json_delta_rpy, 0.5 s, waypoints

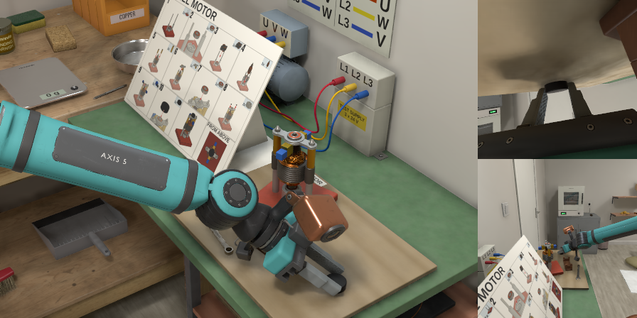R 661 -240 30, 65 -49 -59, 60 80 0, 35. Camera 175 -961 853, 33 76 -56, 92 -40 0

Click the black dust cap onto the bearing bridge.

{"arm": {"position": {"x": 4.2, "y": 28.0, "z": 72.4}, "rotation": {"roll": -0.2, "pitch": -0.2, "yaw": 7.7}, "grip": 0.24}}
